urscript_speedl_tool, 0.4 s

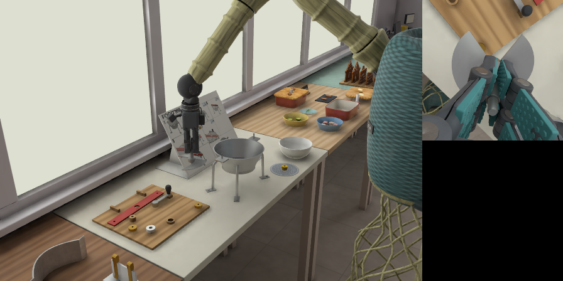R -82 670 1474, -1 100 0, 0 0 100, 4. Base. Camera 916, -1 40 92, 100 2 0

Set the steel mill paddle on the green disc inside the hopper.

speedl(in_tool([-0.148, 0.143, -0.106, 0.00, 0.00, 0.00]), a=5)
rq_move(255)
set_base([0.000, 0.000, 0.000])
